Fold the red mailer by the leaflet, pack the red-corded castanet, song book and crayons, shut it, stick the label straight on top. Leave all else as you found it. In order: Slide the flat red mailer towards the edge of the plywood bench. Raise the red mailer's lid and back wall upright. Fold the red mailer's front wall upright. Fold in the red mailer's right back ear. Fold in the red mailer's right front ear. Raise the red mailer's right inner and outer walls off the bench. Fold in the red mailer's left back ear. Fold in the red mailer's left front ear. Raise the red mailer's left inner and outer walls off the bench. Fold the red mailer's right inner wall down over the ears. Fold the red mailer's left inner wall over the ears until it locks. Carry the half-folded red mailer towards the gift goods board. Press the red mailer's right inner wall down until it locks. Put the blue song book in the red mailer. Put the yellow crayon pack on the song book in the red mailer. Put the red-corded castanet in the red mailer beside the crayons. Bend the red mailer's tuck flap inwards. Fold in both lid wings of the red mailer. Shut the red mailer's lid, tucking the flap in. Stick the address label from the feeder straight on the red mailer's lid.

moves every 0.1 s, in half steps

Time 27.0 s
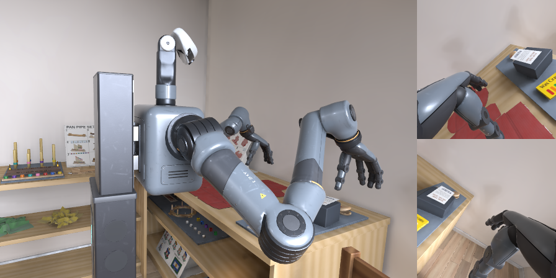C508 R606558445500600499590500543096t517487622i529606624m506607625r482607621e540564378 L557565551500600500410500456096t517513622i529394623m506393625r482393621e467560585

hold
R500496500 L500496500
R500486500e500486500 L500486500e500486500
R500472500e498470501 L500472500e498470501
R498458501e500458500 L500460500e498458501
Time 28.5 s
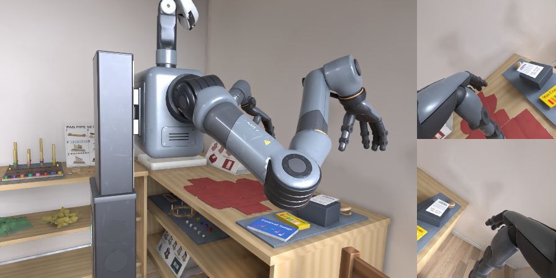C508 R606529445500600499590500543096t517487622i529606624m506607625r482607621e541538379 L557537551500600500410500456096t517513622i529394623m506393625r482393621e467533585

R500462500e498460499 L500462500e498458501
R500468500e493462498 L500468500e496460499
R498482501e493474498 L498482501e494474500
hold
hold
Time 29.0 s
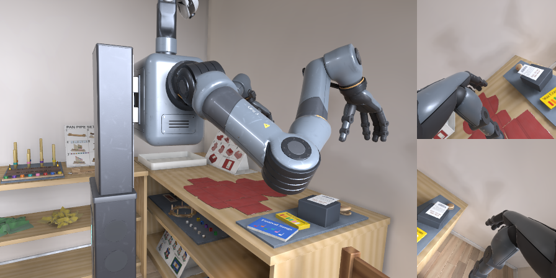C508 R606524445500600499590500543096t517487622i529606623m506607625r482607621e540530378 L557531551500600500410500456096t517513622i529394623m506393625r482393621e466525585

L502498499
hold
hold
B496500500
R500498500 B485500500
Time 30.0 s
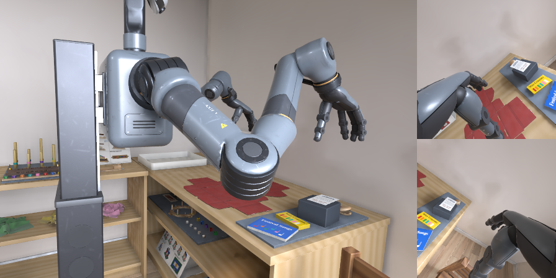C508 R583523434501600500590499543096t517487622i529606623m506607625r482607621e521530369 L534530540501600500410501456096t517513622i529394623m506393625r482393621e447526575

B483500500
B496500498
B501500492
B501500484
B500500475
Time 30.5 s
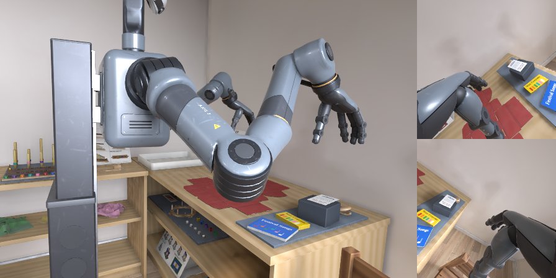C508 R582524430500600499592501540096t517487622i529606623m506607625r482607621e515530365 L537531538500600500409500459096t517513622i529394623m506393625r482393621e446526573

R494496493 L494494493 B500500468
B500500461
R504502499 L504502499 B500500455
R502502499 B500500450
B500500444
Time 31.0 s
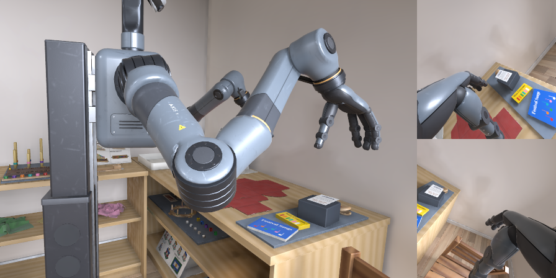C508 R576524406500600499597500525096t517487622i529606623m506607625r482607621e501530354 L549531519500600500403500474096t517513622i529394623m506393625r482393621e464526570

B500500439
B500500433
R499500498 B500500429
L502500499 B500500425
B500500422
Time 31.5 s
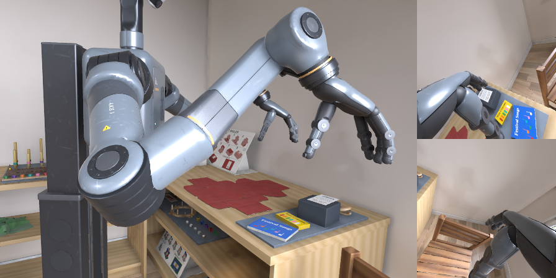C508 R559524370500600499600500499096t517487622i529606623m506607625r482607621e474530340 L562531487500600500400500500096t517513622i529394623m506393625r482393621e492526558

B500500418
R498498499 B500500416
B500500415
B500500413
B500500413
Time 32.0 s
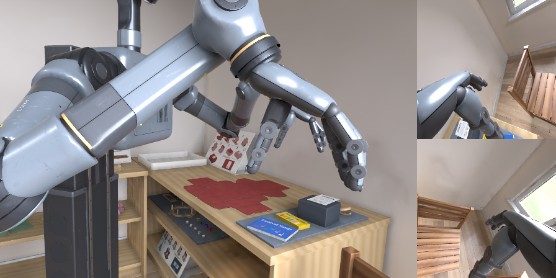C508 R527524335500600499595500469096t517487622i529606623m506607625r482607621e438530332 L566531445500600500405500531096t517513622i529394623m506393625r482393621e521526535

L498500499 B500500414
B500500415
B500500416
B500500420
B500500423
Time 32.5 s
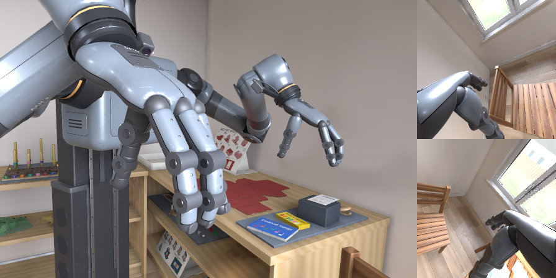C508 R487524311500600500581500441096t517487622i529606623m506607625r482607621e400530336 L557531404500600500419500558096t517513622i529394623m506393625r482393621e542526503

B500500427
B500500430
L501498502 B500500435
B500500441
R502500501 B500500446
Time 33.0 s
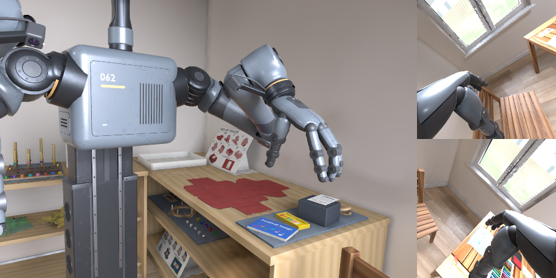C508 R451524302499600500564500423096t517487622i529606623m506607625r482607621e372530348 L542531376500600500435500576096t517513622i529394623m506393625r482393621e551525474

B500500452
B500500459
L502500501 B500500465
B500500472
B500500479
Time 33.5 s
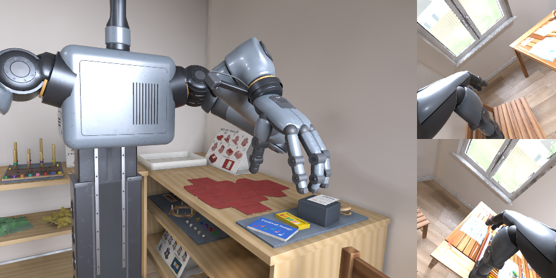C508 R431524301499600500553500415096t517487622i529606623m506607625r482607621e357530358 L531531362500600500446500584096t517513622i529394623m506393625r482393621e553525456

R502498501 L501500502 B500500487
R504498501 L503500503 B500500494
B496500499
B487500500
B475500501
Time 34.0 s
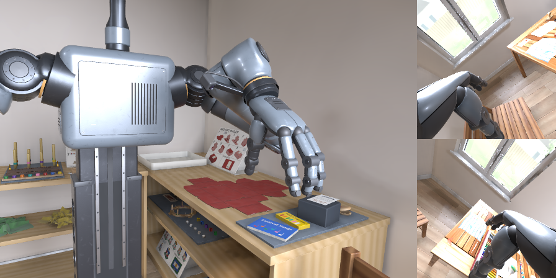C508 R427524303499600500552501414096t517487622i529606623m506607625r482607621e354530362 L528532362500600500448500585096t517513622i529394623m506393625r482393621e552525456

R494496508 B464500501
L492494509 B454500500
B447500500
B440500500
B436500500
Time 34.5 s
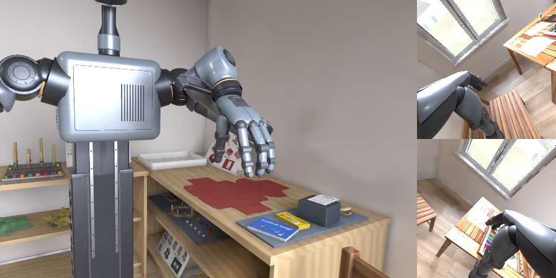C508 R412524327499600500552500414096t517487622i529606623m506607625r482607621e341530383 L513531386500600500448500585096t517513622i529394623m506393625r482393621e539526477

B433500500
B432500500
B435500500
B439500500
B445500500
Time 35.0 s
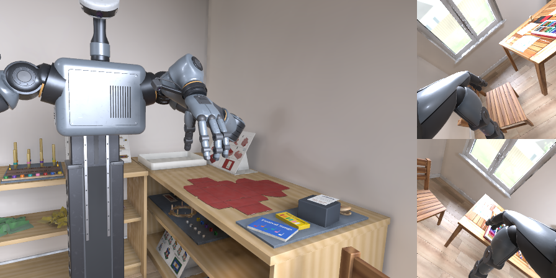C508 R394523358499600500552500414096t517487622i529606623m506607625r482607621e323530413 L495531417500600499448501585096t517513622i529394623m506393625r482393621e521526507

B452500500
B460500500
B470500500
B482500500
hold
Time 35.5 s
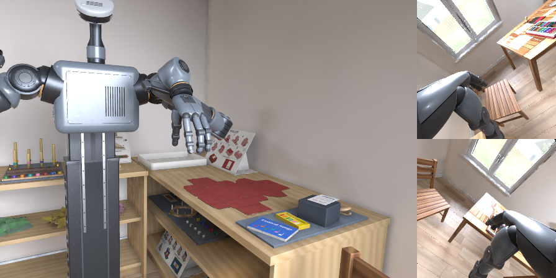C508 R385523372500600499552500414096t517487622i529606623m506607625r482607621e313530429 L486530431500600499448501585096t517513622i529394623m506393625r482393621e511526523

B500500504
B501500510
B500500518
B500500526
R500496506 L500498506 B500500533
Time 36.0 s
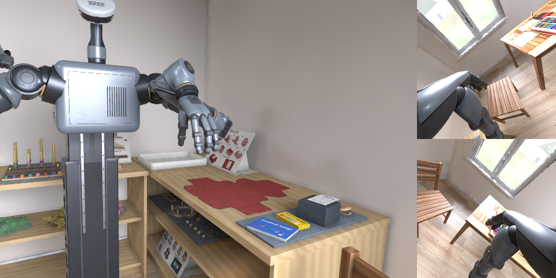C508 R394523371500600500557500418096t517487622i529606623m506607625r482607621e317530426 L491531436500600500443500582096t517513622i529394623m506393625r482393621e510526529

L503500503 B500500539
B500500544
B500500549
R502500501 B500500555
B500500561
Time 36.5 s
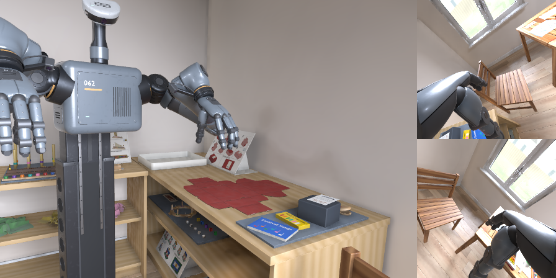C508 R418524374499600500569500427096t517487622i529606623m506607625r482607621e334530415 L504531453500600500431500572096t517513622i529394623m506393625r482393621e507526550

B500500566
L501500502 B500500570
B500500574
B500500578
B500500581
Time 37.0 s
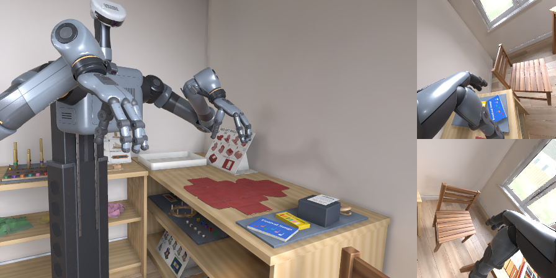C508 R460524389499600500587500451096t517487622i529606623m506607625r482607621e364530404 L519531489500600500413500549096t517513622i529394623m506393625r482393621e496526580

R501498502 B500500583
L501500502 B500500585
B500500587
B500500587
B500500586
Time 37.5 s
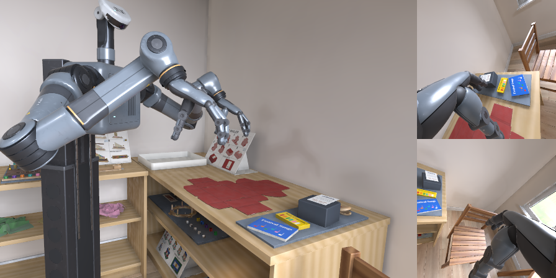C508 R499524417500600499598500480096t517487622i529606623m506607625r482607621e402530402 L523531532500600500402500519096t517513622i529394623m506393625r482393621e473526610

B500500586
B500500585
B500500584
B500500582
B500500578
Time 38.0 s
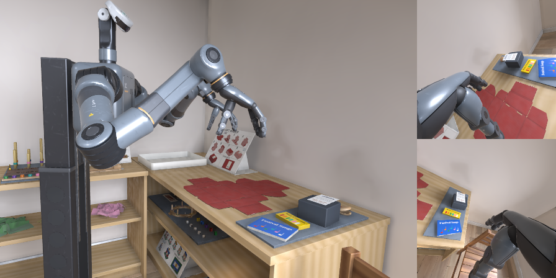C508 R525524456500600499599500511096t517487622i529606623m506607625r482607621e439530412 L514531572500600500401500488096t517513622i529394623m506393625r482393621e442526632

B500500575
B500500571
B500500566
B500500562
R499500498 B500500557
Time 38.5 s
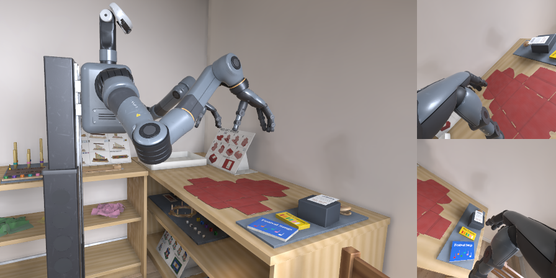C508 R537524489500600499594500533096t517487622i529606623m506607625r482607621e465530429 L499531599500600500406500466096t517513622i529394623m506393625r482393621e412526642

B500500551
B500500544
R499500498 L501500498 B500500538
R499500496 B500500532
B500500526
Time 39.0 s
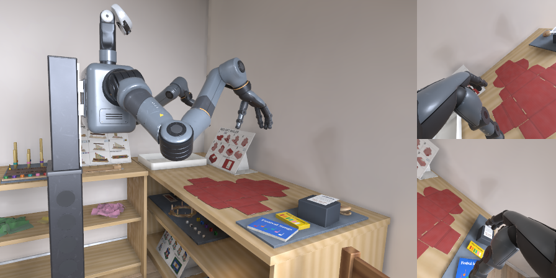C508 R541524514500600499587500549096t517487622i529606623m506607625r482607621e479530442 L485531617500600500413500450096t517513622i529394623m506393625r482393621e393526644

L499498498 B500500519
B500500512
R499500498 L501500498
hold
hold
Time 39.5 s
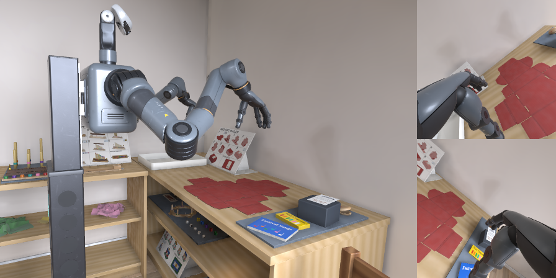C508 R541524518500600499586500552096t517487622i529606623m506607625r482607621e482530445 L482531619500600500415500448096t517513622i529394623m506393625r482393621e388526644

hold
hold
hold
Lt503498501i500498499
Lt530479502i501494497m500493499r500498499
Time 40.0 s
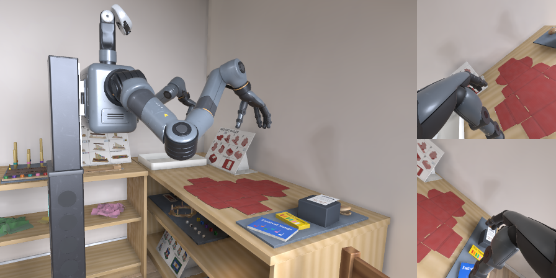C508 R541524518500600499586500551096t517487622i529606623m506607625r482607621e482530445 L482531619500600500415500448096t517512622i529394623m506393625r482393621e389526644

Lt556449492i502478487m500482496r499488495
Lt556422472i504469480m500467487r498480491
Lt523411455i504469477m500468484r497468480
Lt488428459m500478486r498479485
Li501493493m500486489r499488490
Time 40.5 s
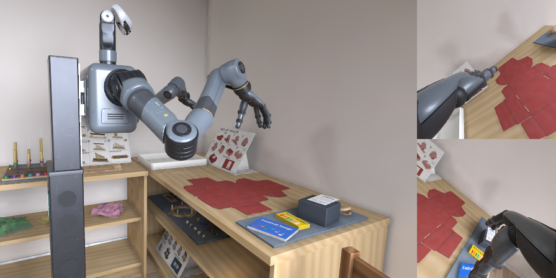C508 R541524518500600499586500551096t517487622i529606623m506607625r482607621e482530445 L482531619500600500415500448033t571406578i533360600m506354608r479362603e389526644

Li500499499m500492492r499493493
Lt492495498i500499499m500495495
Rt504502501i500502499 Lt499499499
Rt530521502i501506497m500507499r500502499 Lt500500499r500499498
Rt556551492i502522487m500517496r499512495 Li500499499r500499498
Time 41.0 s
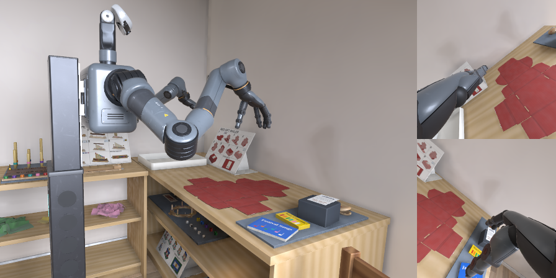C508 R541524518500600499586500551095t534497624i529607623m506611624r482608621e482530445 L482531619500600500415500448028t560397574i533359599m506347601r478356598e389526644

Rt556578472i504531480m500533487r498520491 Lt498499500
Rt523589455i504531477m500532484r497532480 Li500499499r500499498
Rt488572459m500523486r498521485 Lr500498497
Ri501507493m500512490r499512490 Li500499499
Ri500501499m500507493r499507493 Lt500501500r500497497
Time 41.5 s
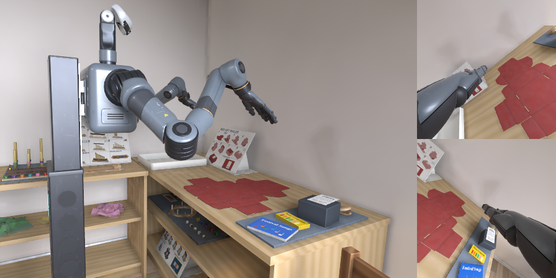C508 R541524518500600499586500551028t564600575i533641600m506648606r479639602e482530445 L482531619500600500415500448028t559397574i533357597m506347601r478358600e389526644

Rt491505498i500501499m500505495 Lt501500500
R503504503t498501499 L505504503t499500500r500497497
R510514512501498504500t499501499 L515512508499502502500r500498497
R522530525502496508500t499501500i500501499 L531526514495506506500
R534548538503494511500t499501500 L549544523494508508500
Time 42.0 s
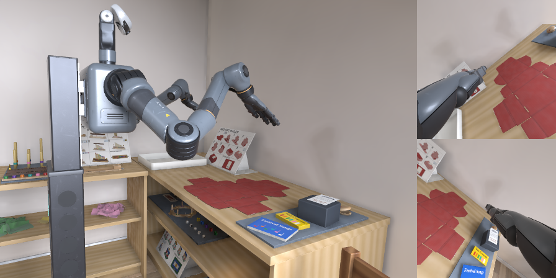C508 R544528522496600500585503553028t559603574i533642598m506652602r478644597e483530447 L486535621497600498413497450028t557397574i533357597m506347601r478356598e390526643

R541566552505494515500i500501499 L564562531493510512500t501500500r500499498
R545584568505492517500t501500500 L573580534491512513500r500499498
R543596579503490518500i500501499 L576592536489514514500r500499498
R536602583501488516500 L571598535491516513500
R527602582498488513500t498501500 L562600532493516511500t499500500
